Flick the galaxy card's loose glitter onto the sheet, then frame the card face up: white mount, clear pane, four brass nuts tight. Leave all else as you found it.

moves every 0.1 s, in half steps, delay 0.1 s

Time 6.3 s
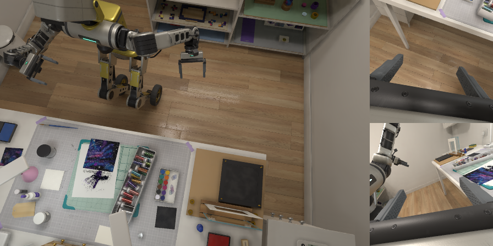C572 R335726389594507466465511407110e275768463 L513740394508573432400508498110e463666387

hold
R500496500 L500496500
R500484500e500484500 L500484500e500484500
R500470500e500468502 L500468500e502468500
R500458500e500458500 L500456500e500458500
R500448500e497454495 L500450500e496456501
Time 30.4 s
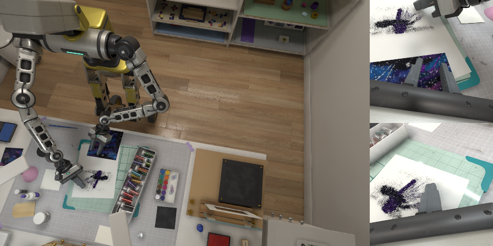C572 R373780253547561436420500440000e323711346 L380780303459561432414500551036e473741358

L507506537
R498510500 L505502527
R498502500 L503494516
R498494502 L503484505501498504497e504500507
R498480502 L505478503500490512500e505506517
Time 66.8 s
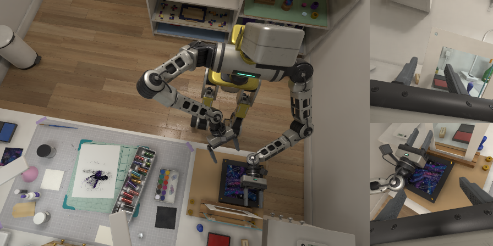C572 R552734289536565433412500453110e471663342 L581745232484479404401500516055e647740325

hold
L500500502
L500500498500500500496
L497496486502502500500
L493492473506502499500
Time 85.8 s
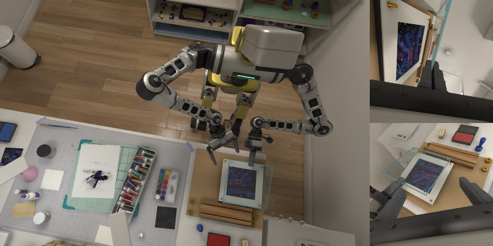C572 R551734287536565433412500453110e471663340 L585761281485521404497402479002e663735327

L486552513473500505500e471542518
L490536510480502504500e476528513
L495518505488500502500
hold
hold
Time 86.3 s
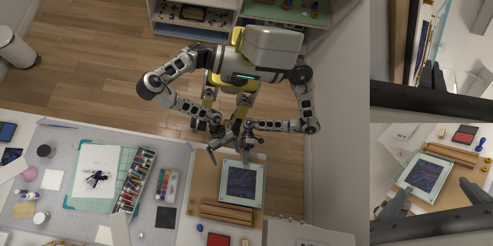C572 R551734287536565433412500453110e471663340 L582770284484506401500400494002e658741330

hold
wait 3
L500498498
hold
hold
hold
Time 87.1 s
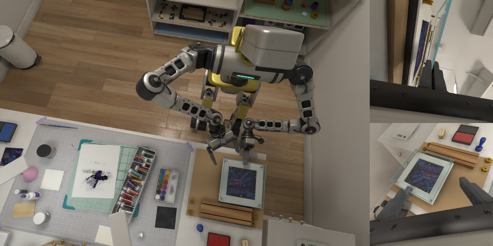C572 R551734287536565433412500453110e471663340 L582769283484506401500400494002e658741330

hold
L500500502498502498500
hold
L500502500496500501500
L498504500496500501500
L498504502496500501500
L500506502
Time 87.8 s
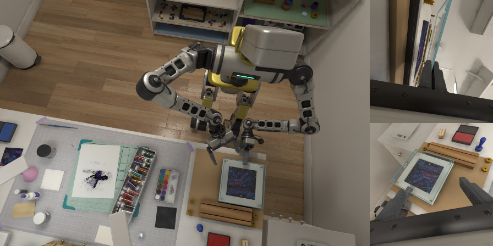C572 R551734287536565433412500453110e471663340 L582770284484504401499400496002e658742331

L500508502
L500508500496502499500
L500508500
L500510500498500500500
L498512500
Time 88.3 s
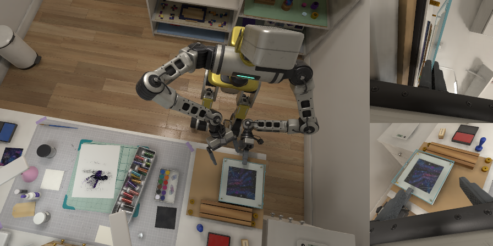C572 R551734287536565433412500453110e471663340 L582773284483503401499400498002e657743331

L500512500
L500510500
L500504500
hold
hold
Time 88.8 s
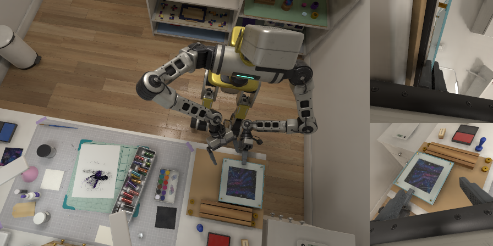C572 R551734287536565433412500453110e471663340 L582775284483503401499400497002e657744332

L500496500500500500510
L500494502500500500507
L503498516
L506502531
L505500538
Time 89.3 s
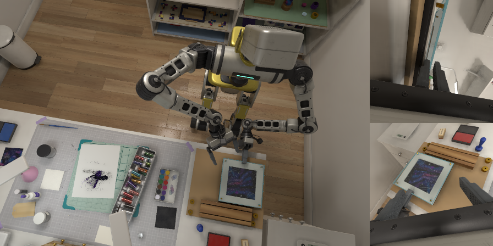C572 R551734287536565433412500453110e471663340 L583774287483503401499400497009e658744333

R498502500502500500493 L505496536e504502507
R493510493509502504500 L505484524512500498500e512490498
R483518485518504509480 L504470509526498497500
R473530479529506515500e527472495 L504462497542498494500
R466536472536508517485e528484488 L504464489555500491500
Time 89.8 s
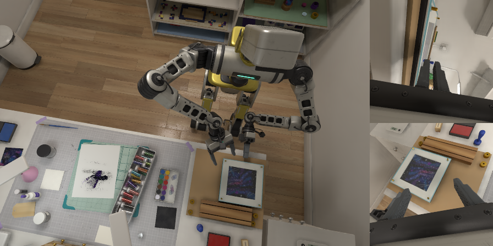C572 R548738284530576442411501455088e475658339 L584769292485521403496402479008e662740332

R464540471540508519500e525504481 L508476480559502490500
R464538472542508518485e515528475 L511490475559500490500
R462540475542508518500e516540468 L511496473561500490500
R462540475542508518485e528540464 L511498471561500490500
R464538474542508518500e537542462 L514500469561500490500
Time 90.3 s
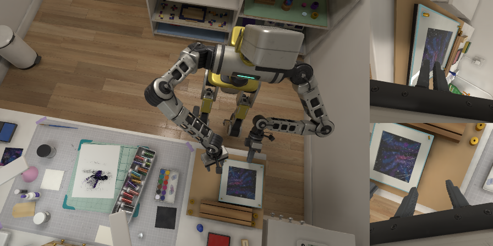C572 R537749276512596474407501463043e481665332 L587765285489570430488429431008e665727323

R464536474540510517493e539552462 L517504464563500490500
R462538471533518512500 L519508453563500490500
R460538463524528507500e527560474 L522514445562498492500
R458542455511538506500e520562480 L525514440560496492500
R456546452503548504500e518550486 L524512438556492493517
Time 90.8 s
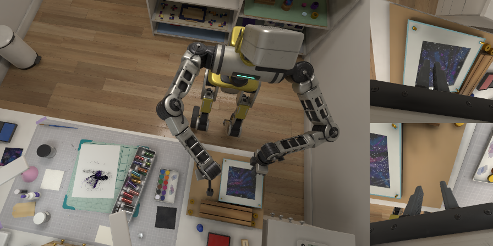C572 R527759267500600500401500484036e489681324 L593767271497598479485479403008e659719314

R455546450500552500500 L526512427540472498500
R458542451498552500500 L529514419522450500527
R468534462498542500500 L524512428510446500500
R476524470498530500500 L518508446502454500500
R487512484498516500500 L513506471498474498500
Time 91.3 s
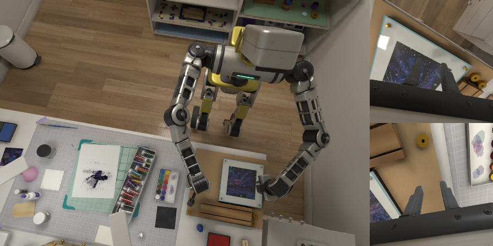C572 R517770256500600500403500525036e495692321 L598770253499600501521501402035e646716307

R497504495 L506502489
hold
hold
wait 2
R498500498
L500502500
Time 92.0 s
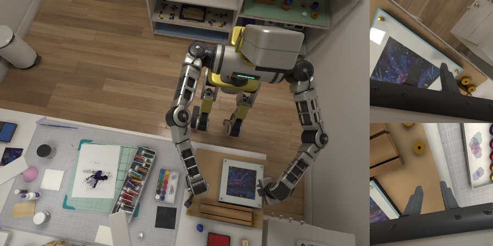C572 R517770255500600500404500527036e496693321 L599770251500600500525500403035e645716307

hold
R502500500
hold
hold
B505500500
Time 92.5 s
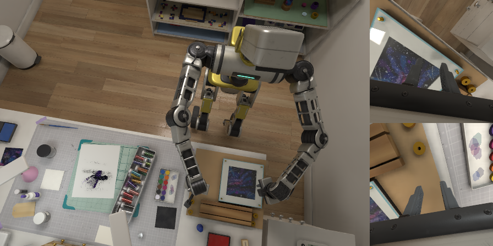C572 R516770255500600500404500527036e496693321 L599770251500600500525500403035e645716307

B516500500
B532500500
B545500499
B552500499
B550500499
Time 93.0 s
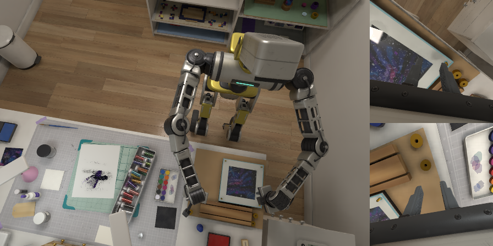C572 R513770238500600500404500527036e492693303 L596770234500600500525500403035e642716289

B543500499
B529500500
B513500500
hold
hold
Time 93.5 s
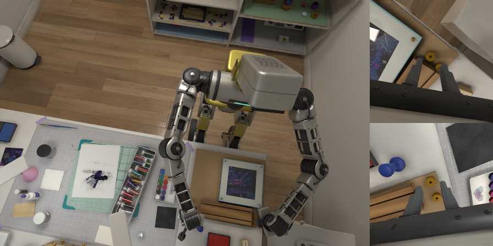C572 R510770224500600500404500527036e490693290 L593771220500600500524500403035e640716275

hold
hold
hold
hold
R504526499 L504526499
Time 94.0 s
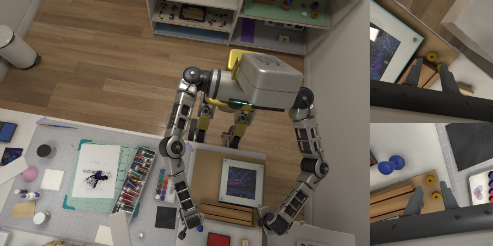C572 R511770225500600500404500527036e490693290 L593770221500600500524500403035e640716276

R506552499 L508552498500498500500
R504554499 L506554499
R502536498500498500500 L502536500
R500518500 L500518500
R500508500500500500464 L502508500500500500464
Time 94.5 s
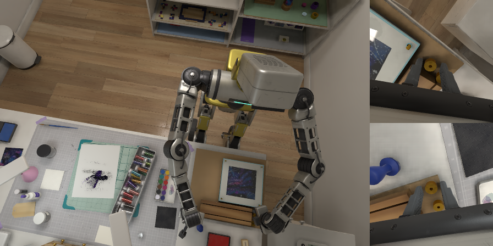C572 R511781224500600500404500526036e494701290 L594781220500600500525500403035e638720277

hold
L500500500
hold
R500498500 L500496500
R500486500 L500484500
R502472500 L500468502
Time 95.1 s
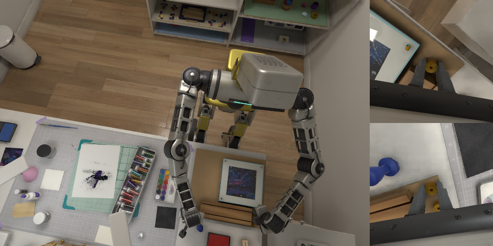C572 R511780224500600500404500527023e494700290 L594780220500600500525500403022e639720277

R507458503 L504452520500498500500
R516450509e485456499 L508446541500492500500
R541458520 L516462570500472500500
R565476532 L519486594502452500500
R579492537 L521498606502440502500
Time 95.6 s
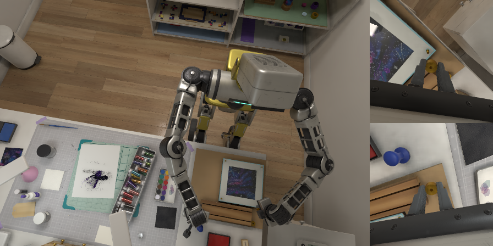C572 R520770228500600500404500527023e491691290 L597770235500600499544499410022e651720282

R581496537 L521500608502436502500e567510548
R581498537 L523500608502434500500
R579498539e531480494 L521500608502434500500
R579500539 L521500608502436500500
R577498538 L521500606502438500500
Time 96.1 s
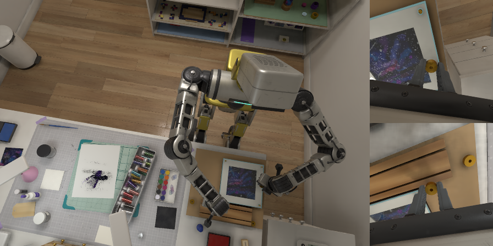C572 R542769239500600500404500527023e498686289 L603769264500600499587499451022e667721295

R563500530 L517500586502448502500
R545500520 L512500561502462502500
R523500512 L504502532502480500500
R507500505 L500502510
hold
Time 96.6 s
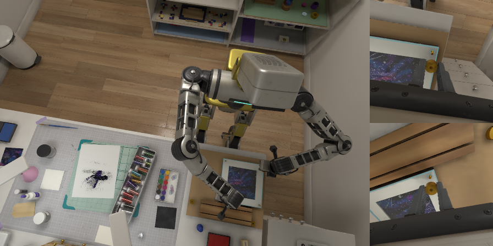C572 R552769244500600500404500527023e503686288 L606769277500600500597500477022e673721302

L500500500
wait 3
R500500502 L500500502
hold
hold
R500500500
hold
R500502498 L500500502
R499504496 L501504506
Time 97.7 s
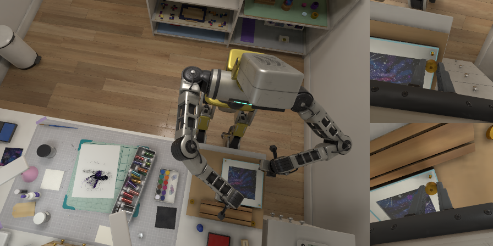C572 R552769244500600500404500527023e503686288 L606769278500600500597500477022e673721302

R499506494 L502506508
R496508493 L502506510
R496508493 L502506510
R498508492 L502508508
R499508494 L501510506
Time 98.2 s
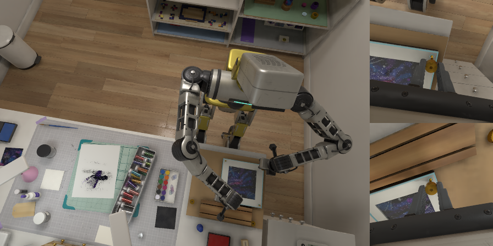C572 R551771242500600500404500527023e503688288 L606771280500600500597500477022e674721304

R499510496 L501510506
R497510495 L502508508
R497510496 L501510506
R500510498 L500510502
R500510500 L500512500
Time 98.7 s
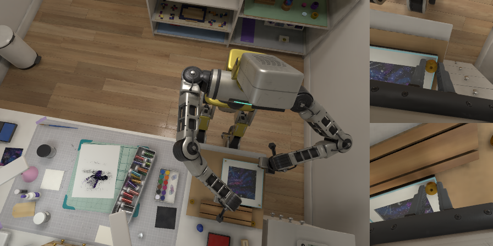C572 R551774241500600500404500527023e504690288 L607774282500600500597500477022e675722305

R500510500 L500512500
R500510500 L500510500
L500506500
R500500500 L500500500
hold
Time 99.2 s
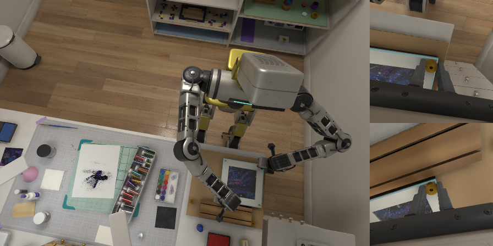C572 R551775241500600500404500527023e505691288 L607775281500600500597500477022e675722305

hold
hold
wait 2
R500500500500546500500 L500500502500536500500
R500500500500592500500 L502500502500574500500
R500500500500608500500e508490498 L502500502500588500500
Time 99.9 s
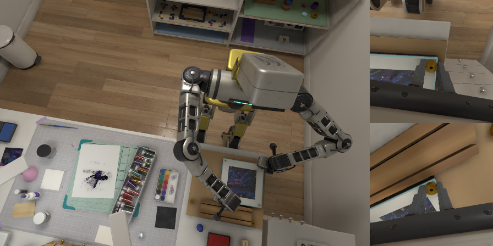C572 R551775241500600500418500557023e504691288 L607775281500600500588500452022e675721305

R502500500500608500500 L502500500500588500500
R502500500502610500500e512490500 L502500500500588500500
R502500500502610500500 L500500500500588500500
R502500500500610500500e500506498 L500500500500588500500
R502500500500610500500 L500500500500590500500
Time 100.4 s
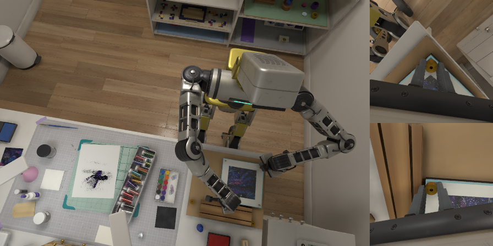C572 R551776241500600500506500600023e506689288 L607776281500600500525500403022e676718304

R502500500502610500500e504496501 L500500500500590500500
R502500500502610500500 L500500500500588500500
R502500500500610500500e496504501 L500500502500588500500
R502500500500610498500 L500500500500588500500
R500500500500610498500 L500500500500590500500
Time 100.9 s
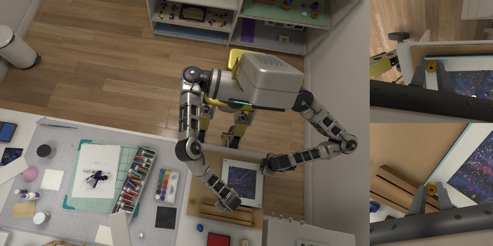C572 R551776241500600500589500546023e506690288 L607776281500600500445500417022e676716302

R500500498500610500500 L500500500500590500500
R500500498500610498500 L500500502502588500500
R500500498500610498500 L500500502502588500500
R500500498500610500500 L500500502500588500500
R500500498500610500500 L500500502500588500500
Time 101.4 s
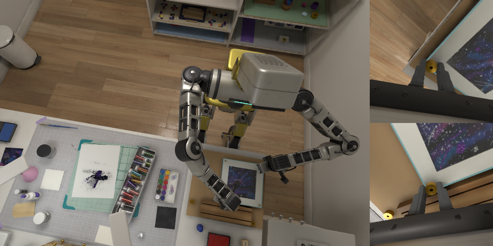C572 R551776241500600500579500439023e506689288 L607776281500600500400500493022e676714301

R500500498500610498500 L500500502502588500500
R500500498500610500500e494506501 L500500502502588500500
R498500498500610500500 L500500502500590500500
R498500498500610500500 L500500502500590500500
R498500500500610500500 L500500502502588500500
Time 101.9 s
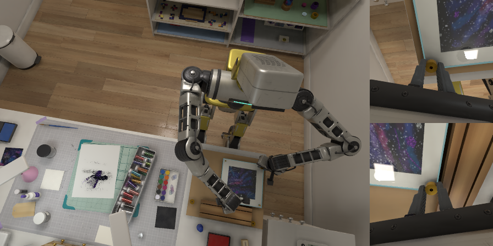C572 R551776241500600500488500401023e506689288 L606776281500600500428500570022e675713300

R498500500500604500500 L500498502502582500500
R498500500500564500500e510490498 L500498502500552500500
R498500500500524500500
hold
hold
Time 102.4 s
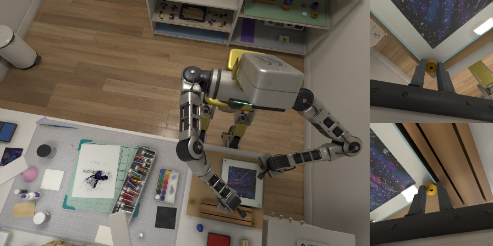C572 R551776241500600499451500413023e507687288 L606776281500600500453500588022e675712299

R498500500500498500510 L502500502500500500510
hold
hold
R502500500500500500500
R502500500500492500500 L500498498500490500500
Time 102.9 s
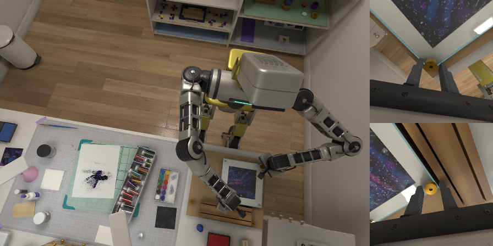C572 R551776241500600499451500413033e507687288 L607776281500600500453500588032e676712299

R502498502500454500500 L500498500500452500500
R500498502500414500500 L502498502500410500500
R500500502500394500500 L502500502500390500500e500502502
R500500500500390500500e492508502 L500500500500386500500
R500500500500388500500 L500500498500386500500
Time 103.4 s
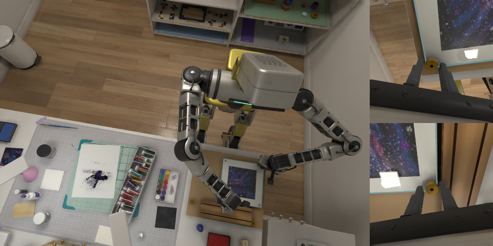C572 R551775241501600500523499403033e505690288 L607775281500600500405500530032e676712300

R500500500498390500500 L500500500502386500500
R500502500500390500500e496506501 L500500500502386500500
R500500500500390500500 L500500500500386500500
R502498500500390500500 L500500500500386498500
R500500500500390500500e496510501 L500500500500386498500
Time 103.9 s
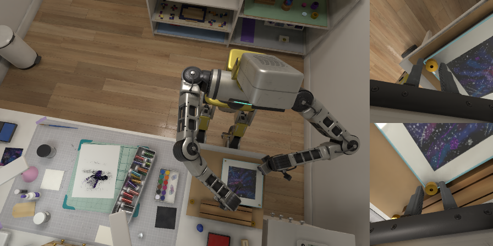C572 R551775241501600500596499471033e504692288 L607775281500600501428500431032e676715302

R500500498500390500500 L500500500500386500500
R500500500498390500500 L500500500500386500500
R500500502498388500500e496502501 L500500500500386500500
R500500500500388500500 L498500500500386500500
R500500500500390500500 L500500500500386500500
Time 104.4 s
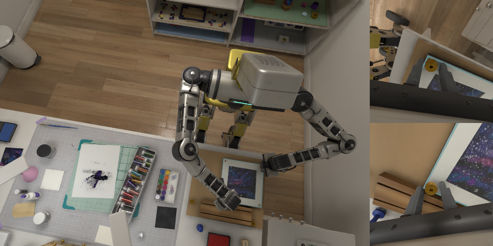C572 R551775241501600500574499568033e503694288 L607775281500600500526500403032e676719303

R500502500500390500500e502504500 L500500500500386500500
R500500500498390500500 L500500500500386500500
R500500500498390500500 L500500500500386500500
R500502500500390502500 L500500500500386500500
R500500498500390502500e502502500 L500500500500386500500e497510505
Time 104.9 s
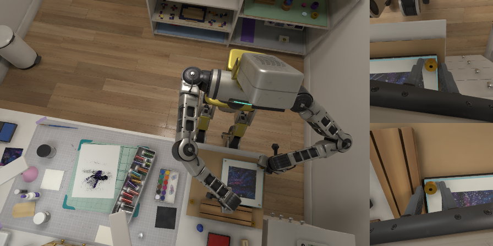C572 R551775241500600500480500598033e503696288 L607775281500600500597500477032e675723306

R500500500500390500500 L500500500500386500500
R500500500500390500500 L500500500500386500500
R500500500500390500500e500502500 L500502502502386500500
R500500500500388500500 L500500500500386500500
R500500500500388500500 L500500500500386500500
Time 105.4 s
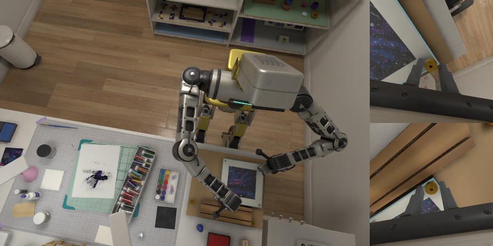C572 R551775241500600500405500532033e502697288 L607775281500600500567500574032e673727308

R500500500500398500500e495500503 L500500500500394500500
R500500500500436498500 L500500500500434500500
R500500500500476500467 L500500500500476500467
hold
hold
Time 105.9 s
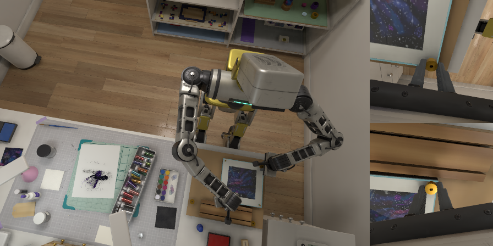C572 R551775241500600500401500483022e502698289 L607775281500600500522500598022e672730309

hold
R500498500500508500500 L500500500500510500500
R500498500500548500500 L500500500500550500500
R500498500500588500500e500494500 L500500500500592500500
R500498500500606500500 L500500500500610500500
R500498500500610500500 L500500500500614500500
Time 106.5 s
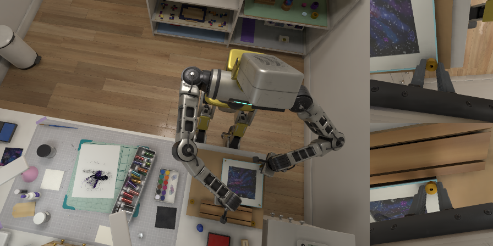C572 R551775241500600500404500527022e502697288 L607775281500600500563500577022e673727307

R500498500500612500500e502492500 L500500500500616500500
R500498500500612500500 L500500500500616500500
R500498500500612500500 L500500500500616500500
R500498500500610500500e500496500 L500500502500616500500
R500498500500610500500 L500500502500616500500
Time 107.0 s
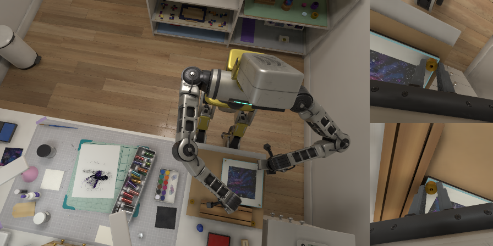C572 R551776241500600500475500597022e502696288 L607775281500600500598500480022e675723305

R500498500500612500500e502490500 L502500502500616500500
R500498500500612500500 L502500500500616500500
R500498500500610500500e502490500 L502500500500616500500
R500498500502610500500 L502500500500616500500
R500498500502612500500e504492499 L502500500500616500500
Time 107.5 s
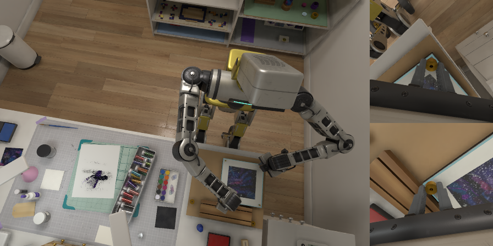C572 R551776241500600500570500571022e503694288 L607775281500600500528500404022e676719303

R500498500500612500500 L502500500500616500500
R500498500500610500500 L502500500500616500500
R500498500500610498500e504488497 L502500500500616500500
R500498500500612498500 L502500500500616500500
R502498500500612500500 L502500500500616500500
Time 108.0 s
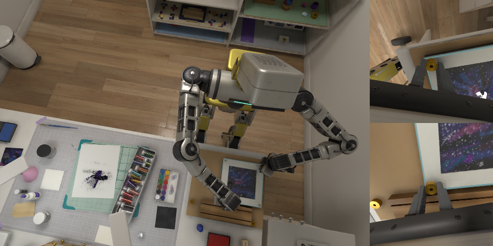C572 R551776241501600500597499475022e504692288 L607775281499600500428500431022e676716302

R502498500500610500500e504488499 L500498500500614500500
R502498500500610498500 L500498500500614500500
R500498500500612500500 L500498500500616500500e500484490
R500498500500612500500 L500498500498616500500
R500498500500610498500e508486498 L500498500498616500500
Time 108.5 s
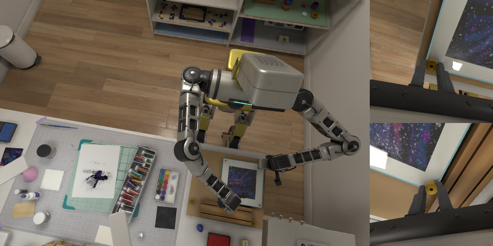C572 R551776241500600500527500404022e505690288 L607775281500600501405500531022e676712300

R500498500500610500500 L500498500500616500500
R500498500500604500500 L500498500500608500500
R500498500500566500500 L500498500500568500500
L500498500500526500500
hold
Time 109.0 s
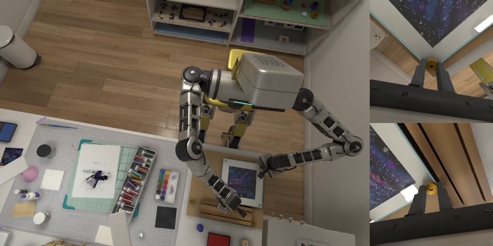C572 R551776241500600500449500414022e507688288 L607775281500600500460500592022e676711299

R500498500500500500500
hold
hold
hold
R500496500
L498496500
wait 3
R500496500500500500511 L500498500500500500511
hold
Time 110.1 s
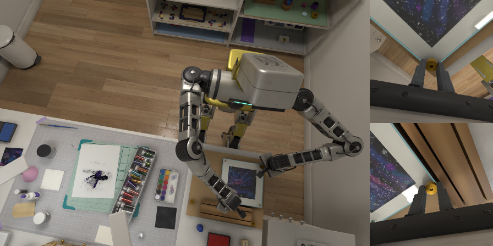C572 R551775241500600500449500414024e507688288 L607775281500600500461500592030e676711299

hold
hold
R500502502500476500500 L500500500500474500500
R500502502500432500500e494504501 L500500500500428500500
R500500500500400500500 L500500502500396500500
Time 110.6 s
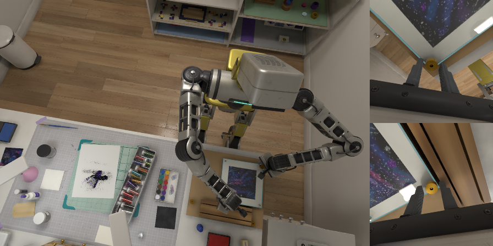C572 R551775241500600499480500402033e506688288 L607775281500600500431500573033e676711299

R498500498500390500500e496510499 L500502502500386500500
R498502500500390500500 L500500500500384500500
R500500500500390500500 L500500500500384500500
R502500502500388500500e494508501 L498500500500384500500
R500500500500388500500 L500500500500384500500
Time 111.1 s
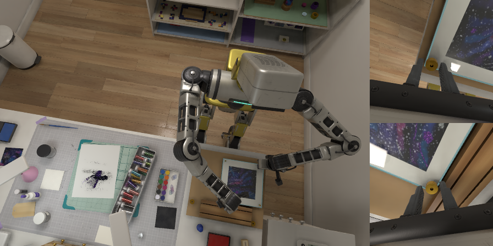C572 R551775241501600500575499434033e504691288 L606775281500600500404500473033e676714301

R500500500500388500500e498504500 L500500500500384500500
R500500500500390500500 L500500500502384500500
R500500500500390500500 L500500500502386500500
R498500500500390500500 L500500500500386498500
R500500500500390500500e498504500 L500500500500384498500e498508502
